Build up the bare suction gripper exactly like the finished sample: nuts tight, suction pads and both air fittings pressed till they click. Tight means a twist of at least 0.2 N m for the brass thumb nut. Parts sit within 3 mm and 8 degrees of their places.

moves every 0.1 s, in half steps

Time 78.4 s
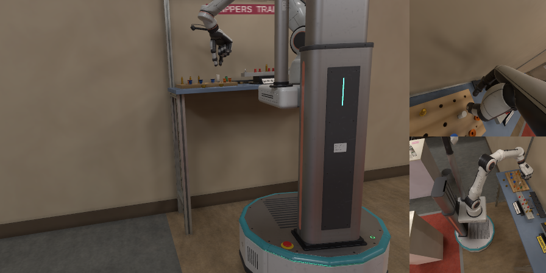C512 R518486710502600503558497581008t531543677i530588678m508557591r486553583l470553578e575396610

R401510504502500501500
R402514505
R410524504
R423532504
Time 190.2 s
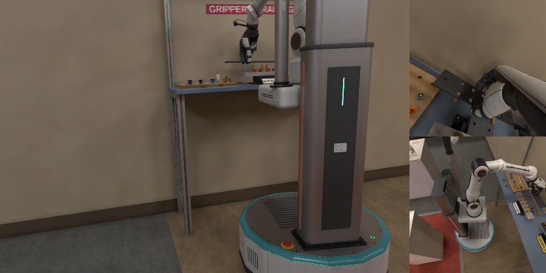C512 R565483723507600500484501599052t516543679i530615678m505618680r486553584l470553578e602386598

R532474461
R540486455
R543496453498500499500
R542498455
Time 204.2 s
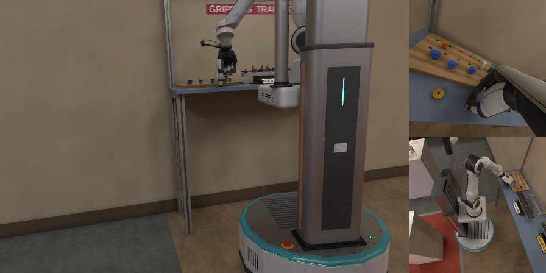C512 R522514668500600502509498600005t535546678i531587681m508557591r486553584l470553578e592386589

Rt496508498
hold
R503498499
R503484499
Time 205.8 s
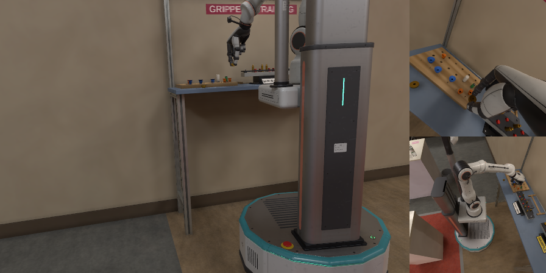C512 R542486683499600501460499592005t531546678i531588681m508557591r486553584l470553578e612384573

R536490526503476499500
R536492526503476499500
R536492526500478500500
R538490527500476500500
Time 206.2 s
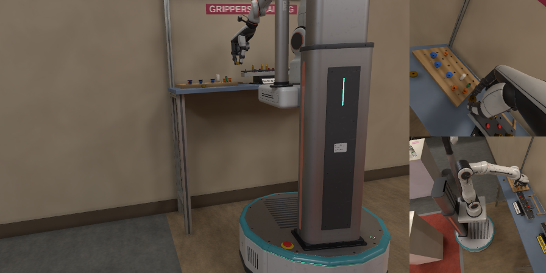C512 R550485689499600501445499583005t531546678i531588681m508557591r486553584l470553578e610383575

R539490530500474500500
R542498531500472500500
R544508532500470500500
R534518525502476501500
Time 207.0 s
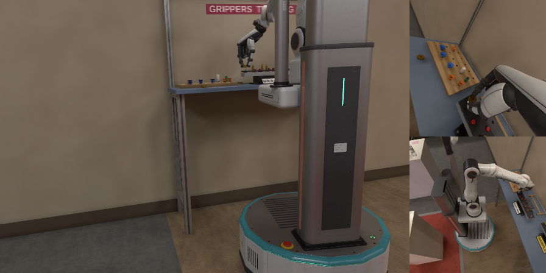C512 R560489698499600501425498567005t531546678i531588681m508557591r486553584l470553578e607384586

hold
hold
R502502496504500502500
R502508496510500503500
R503510495513500505500
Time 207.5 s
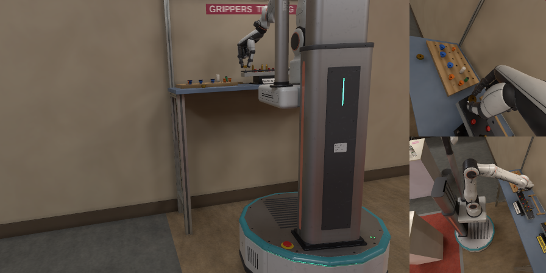C512 R560490698498600504425495566005t531546678i531588681m508557591r486553584l470553578e608384585

R503508495510500503500
R502506496
R501508498
R502506501
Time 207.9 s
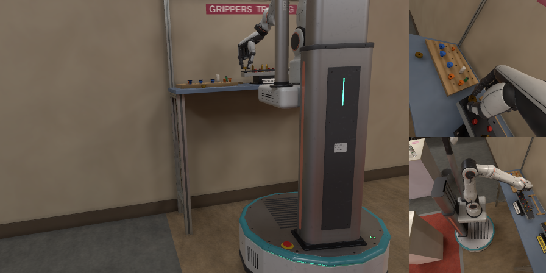C512 R560492697496600509425491566005t531546678i531588681m508557591r486553584l470553578e608384583

R502504501
R501498498
hold
hold
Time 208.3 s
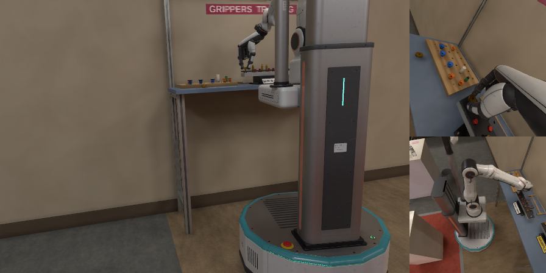C512 R560492697496600509425491566005t531546678i531588681m508557591r486553584l470553578e608384583

hold
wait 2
R503500499500516500500
R504502497500532500500
R504500497500534500500
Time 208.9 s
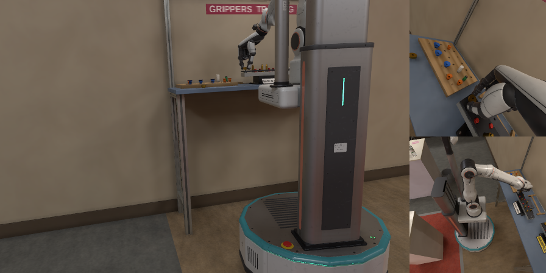C512 R560493697497600508434492574005t530546678i532588681m508557591r486553584l470553578e608383581

R502500496501532498500
R502500496501530498500
R502498496503526499500
R501500498502522501500
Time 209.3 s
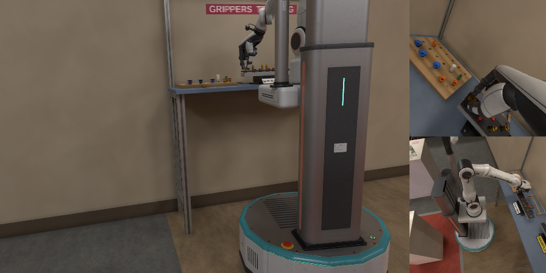C512 R560493697499600509452491587005t530546678i532588681m508557591r486553584l470553578e609383577

R501500498500520500500
R501500498500522500500
R501500498500522500500
R501500498500522500500
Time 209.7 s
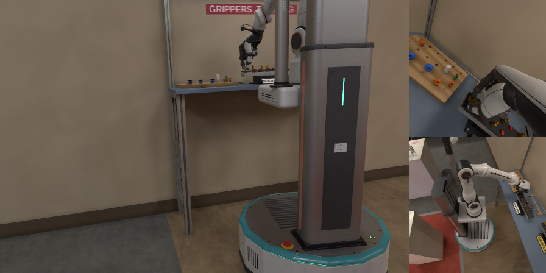C512 R560493696500600509466491594005t529546678i532587681m508557591r486553584l470553578e610383576

R501500498499522497500
R502500496499526497500
R502500496500530500500
R502500496500534500500
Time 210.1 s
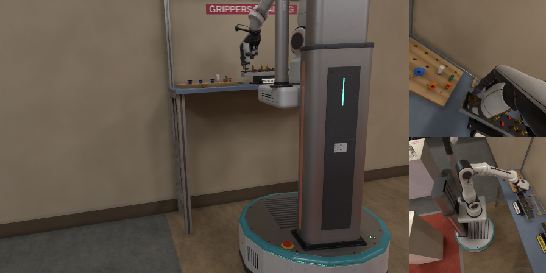C512 R560492696502600509484491598005t529546678i532587681m508557591r486553584l470553578e610383576

R502500496501536498500
R501500498501526498500
hold
R503500499498502499500
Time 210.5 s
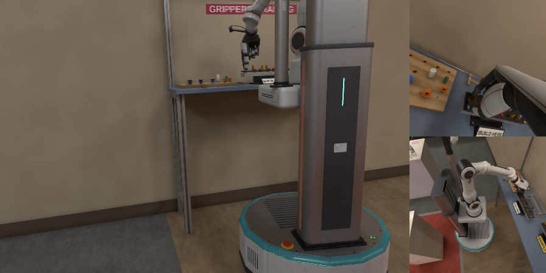C512 R560492695504599509502491600005t529546678i532587681m508557591r486553584l470553578e609383578

hold
hold
hold
hold
Rt505487499i496508500
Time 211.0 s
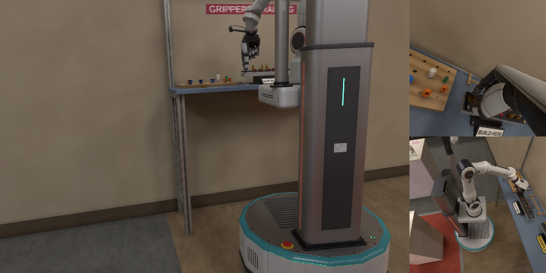C512 R560492695504600509503491600005t529546678i532587681m508557591r486553584l470553578e609383578

Rt509484499
Rt512484498i496508500
Rt501494500i500507500
Rt495505500i502507500
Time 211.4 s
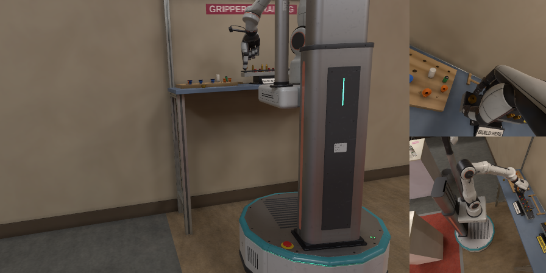C512 R560493695504600509503491600025t540530677i527596681m508557591r486553584l470553578e609383578

Rt492508500i503504499
Rt495508500i502499499
Ri501496498
Ri500495498
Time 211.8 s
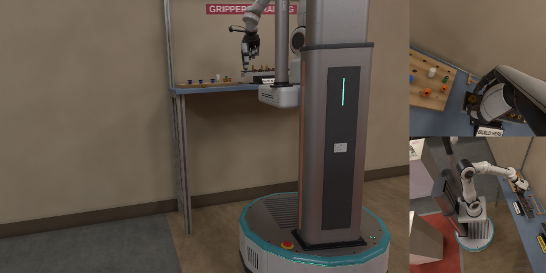C512 R560493695504600509503491600017t531539677i530598680m508557591r486553584l470553578e609383578

Ri500495498
hold
hold
R502500501500488500500
R502502501499476502500
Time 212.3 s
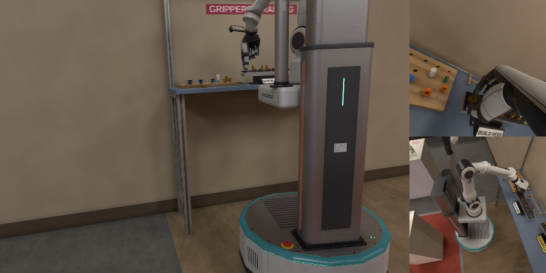C512 R560493696504600509499491600014t531540677i530593678m508557591r486553584l470553578e609383578

R502500501496470503500
R504498502497468501500
R503498504499470502500
R501498503501474503500
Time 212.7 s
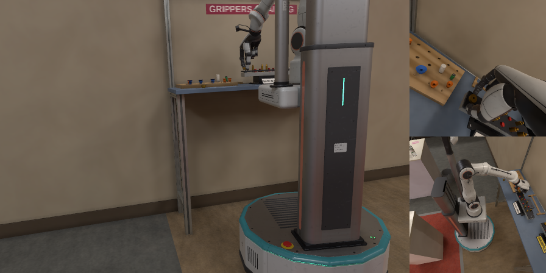C512 R560493696502600507476494597014t531540677i530593678m508557591r486553584l470553578e609383577

R501498503499478502500
R504498502499478502500
R501500503498478504500
R502500501499478502500
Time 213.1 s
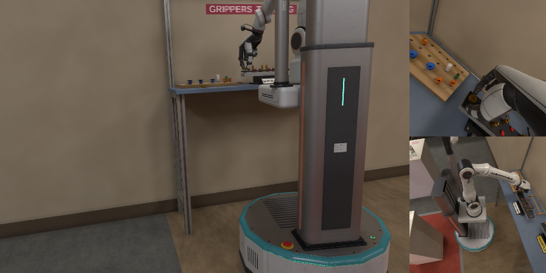C512 R560493696500600506460494592014t531540677i530593678m508557591r486553584l470553578e609383578

R501500503497476501500
R502500501497472501500
R501500503498470504500
R499500502498472504500
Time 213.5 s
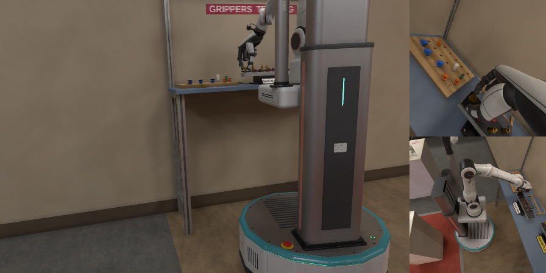C512 R560494697499600505443495582014t531540677i530593678m508557591r486553584l470553578e608383581

R497500501497474501500
R483500489499482502500t499501500
R471500473
R487500468
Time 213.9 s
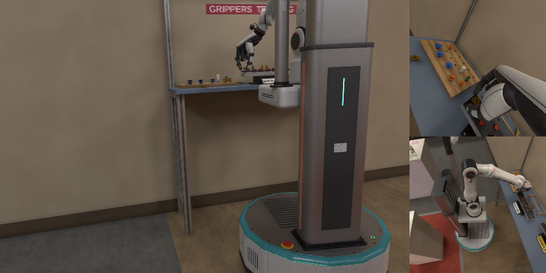C512 R556494695497600504432496573013t530540677i530593678m508557591r486553584l470553578e608383583

R513502475
R525498495
R521498511
R522498523i499500500
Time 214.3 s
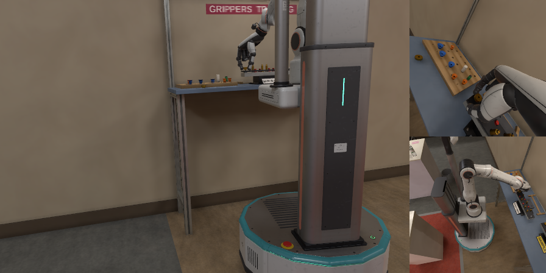C512 R559494693497600504432495574014t530541677i531595678m508557591r486553584l470553578e608383580

R530500525i498497500
R536500517i497493499
R536500508i498489497
R517500516i500487497
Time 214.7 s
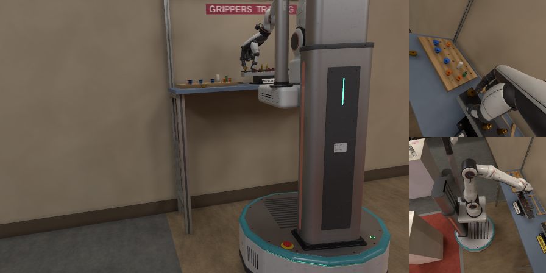C512 R565494697497600504433495574013t530540677i528592678m508557591r486553584l470553578e608383583

R493498530i501490497
R475498534t499502499i502501500
R468496530t497512497i501508502
R471496512t495528494i501509502
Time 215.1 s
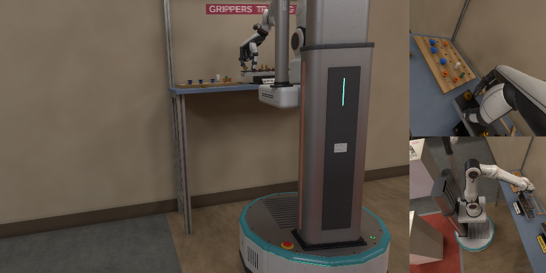C512 R562494702498600502433497574030t532521679i530588677m508557591r486553584l470553578e607384589

R476496494t497541491
R476496485t497541491
R469496486t500537491
R463494496t501532492
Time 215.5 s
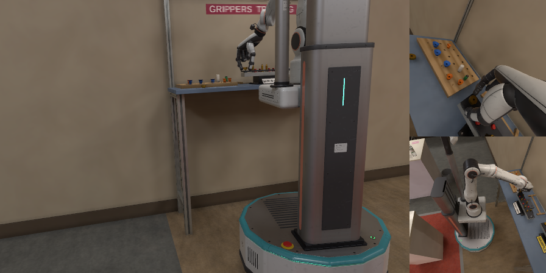C512 R558494698498600502433497574022t530531678i530593678m508557591r486553584l470553578e607384586

R462494503t504529493
R481496492t505528493
R502496476t506529493
R516496470t507527493
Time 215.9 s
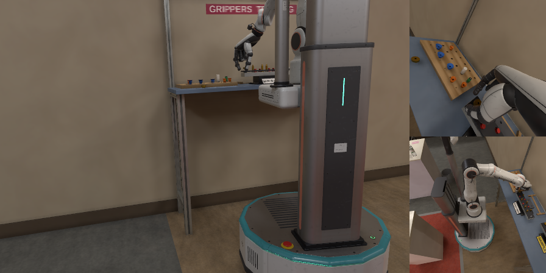C512 R555494694498600503432497574010t535543675i530593678m508557591r486553584l470553578e607384583

R525496479t503521493
R526500494t494509496
R520500513t491505498
R522500523t491502499i499501501
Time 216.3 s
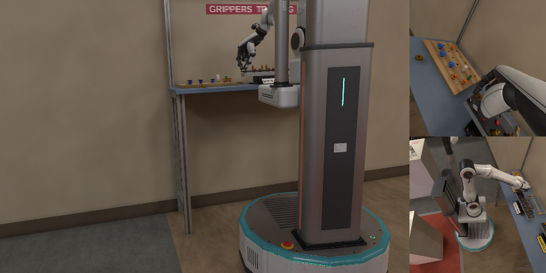C512 R559494693497600504432495574000t532564668i531594678m508557591r486553584l470553578e608383581

R529500527t495501500i498499501
R540500523t496502499i498496500
R542500518t498504498i498489498
R520500522t504504498i499486497
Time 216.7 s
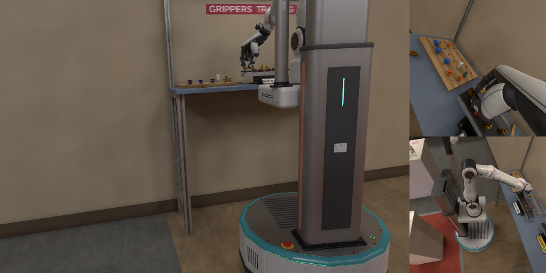C512 R566494697497600504432495574000t530564668i529595679m508557591r486553584l470553578e608383583

R492500532t500501500i499491498
R473498533t496501500i499496499
R469496524t494501500
R476496503t496501500
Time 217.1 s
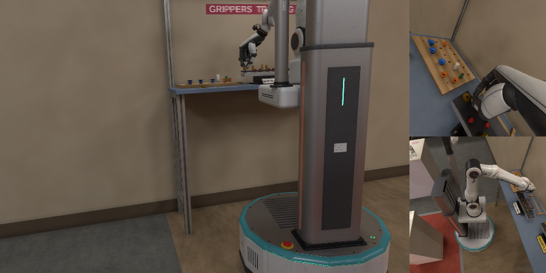C512 R562494703497600503432496574000t528565668i528586677m508557591r486553584l470553578e607384590

R483498484
R484498475
R476498473t505499500
R467500478t506498501
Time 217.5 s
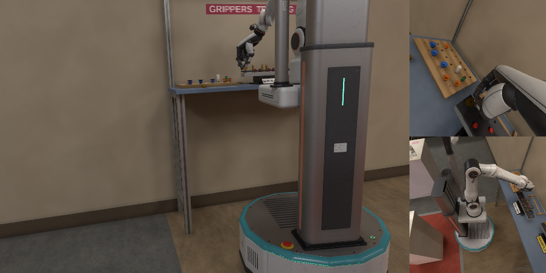C512 R558494700498600504433495574000t520569666i527585677m508557591r486553584l470553578e607384587

R465500481t507496502
R484498471t506494503
R511500463500500500500t505497501
R529500463
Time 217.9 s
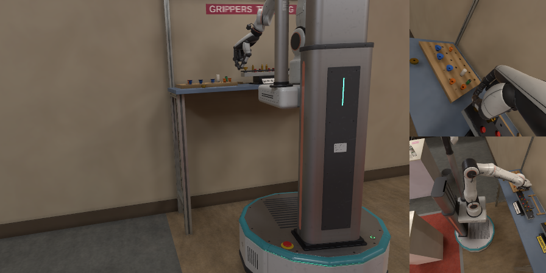C512 R554494695498600504432496574000t529567668i527586677m508557591r486553584l470553578e607383583

R535500473t504498501
R528500494t501499500
R520500513t496500500
R525500525t494501500
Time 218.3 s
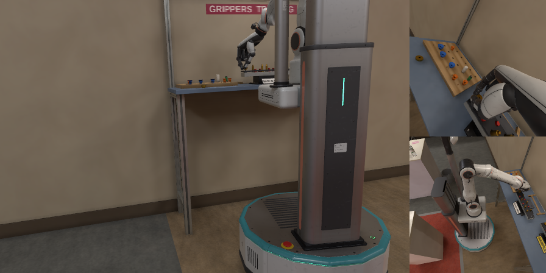C512 R558494693497600504432495573000t532565668i528591678m508557591r486553584l470553578e608383580

R535502528t496501500
R546502524t498500500
R552504521t497500500
R534506530
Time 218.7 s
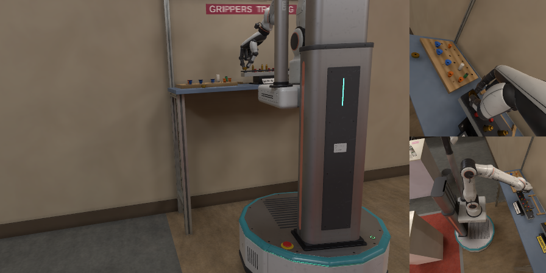C512 R565493696497600504432495573000t533564669i527595679m508557591r486553584l470553578e608383583

R498506533t498501500
R486498526t495501500
Rt494501500
hold
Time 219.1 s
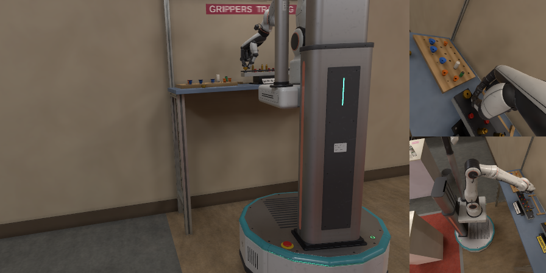C512 R564494701497600503432496574000t528565668i527585677m508557591r486553584l470553578e607384588

hold
R486498509
R474498515
R477498501
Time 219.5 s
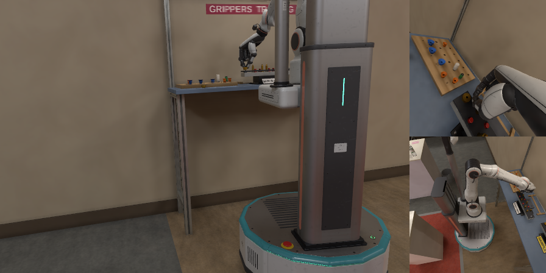C512 R561494703498600503433496574000t527565668i527585677m508557591r486553584l470553578e607384590

R484498483
R482498474
R474500472t505498500
R467502478t506498501
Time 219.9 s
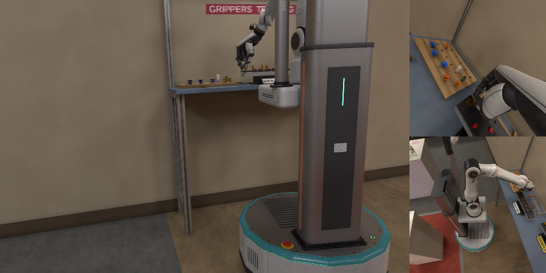C512 R557493700498600504433495574000t520570666i527585677m508557591r486553584l470553578e607384587

R465502481t507496502
R488502476t505495503
R514500465t504498501
R530500464t501499500
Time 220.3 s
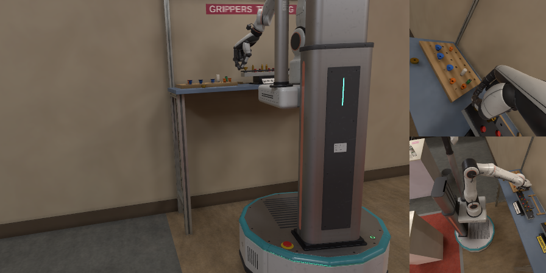C512 R554494695498600504432496574000t530566668i527585677m508557591r486553584l470553578e607383583

R533500477t503498500
R525500495t499499500
R522500514t497500500i500498499
R526500528t495501500
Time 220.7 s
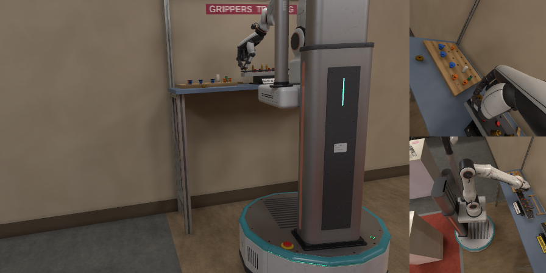C512 R558494692497600504432495573000t531565668i529592678m508557591r486553584l470553578e608383580

R535500528t497501500
R547500523t498501500
R551502523t497501500
R530506529
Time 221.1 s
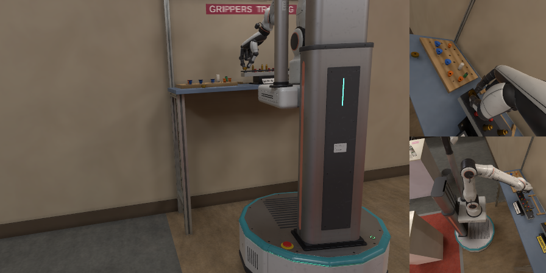C512 R565493697497600504432495573000t533564669i528594678m508557591r486553584l470553578e608383583

R493504535t498501500
R470498534t495501500
R467496523t494501500
R477496501
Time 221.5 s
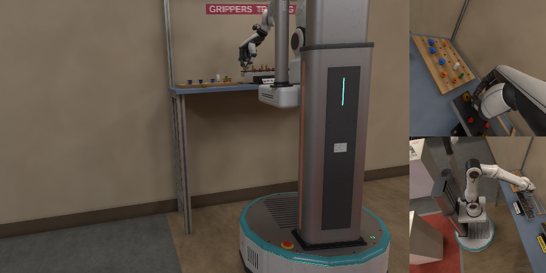C512 R561494703498600503432496574000t528565668i528585676m508557591r486553584l470553578e607384590

R484498483
R483498473
R476498473t505498500
R467500480t506497501
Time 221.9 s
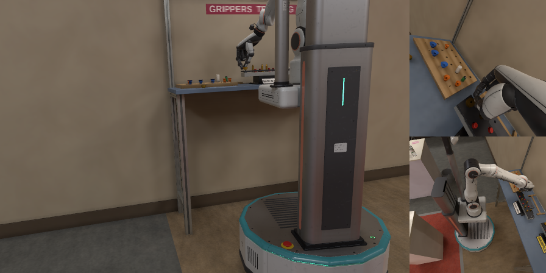C512 R558494700498600504433496574000t519569667i528585676m508557591r486553584l470553578e607384587

R465500481t507497501
R483500468
R512500461t505497502
R530502464t505497502
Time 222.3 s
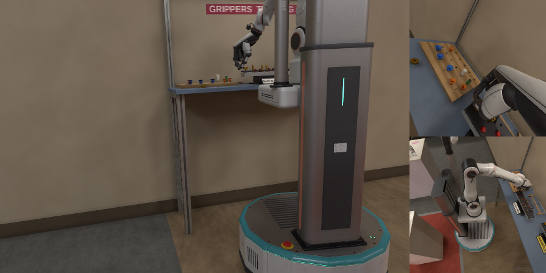C512 R554494695498600504432496574000t528568667i528585676m508557591r486553584l470553578e607383583

R536502476t504497502
R527500496t504499500
R521500516t499500500
R527500526t495501499
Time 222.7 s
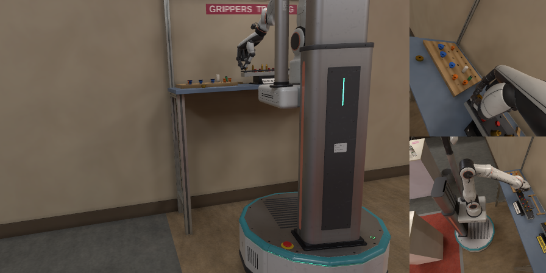C512 R558494693497600504432495573000t533565668i529591678m508557591r486553584l470553578e608383581

R538500527
R547500523t494501500
R550502520t494501500
R528506528t493502500
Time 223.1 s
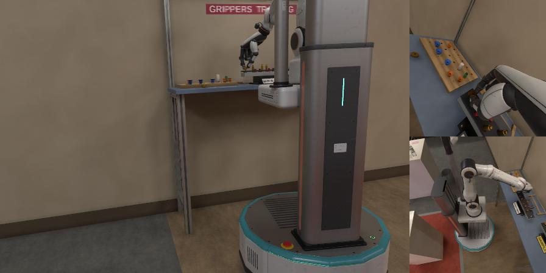C512 R565493697497600504432495573000t531564669i528595679m508557591r486553584l470553578e608383583

R495504536t498501500
R473498533t497501500i500498500
R470498522t496501500
R477498501
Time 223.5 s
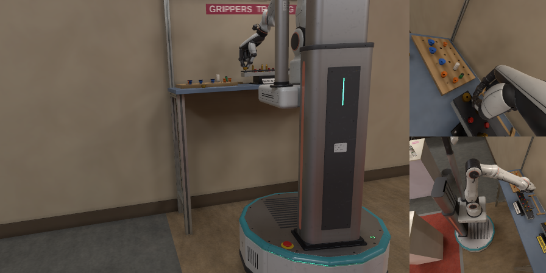C512 R561494703498600503432496574000t528565668i528585677m508557591r486553584l470553578e607384590

R483498484
R485496474
R476498473t506499500
R468500479t506498501
